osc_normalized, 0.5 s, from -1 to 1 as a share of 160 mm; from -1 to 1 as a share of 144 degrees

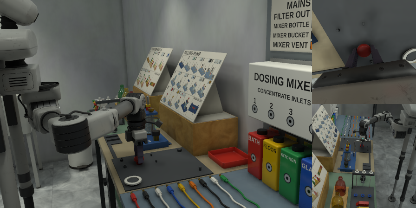R 565 -82 24, 0 0 -100, 0 -100 0, 38. Base. Camera 315 -1135 485, 29 93 -23, 95 -31 -5

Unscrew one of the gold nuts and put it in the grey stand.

[0.003, 0.005, 0.025, 0.000, 0.000, -0.014, 0.08, 0.000, 0.000, 0.000]
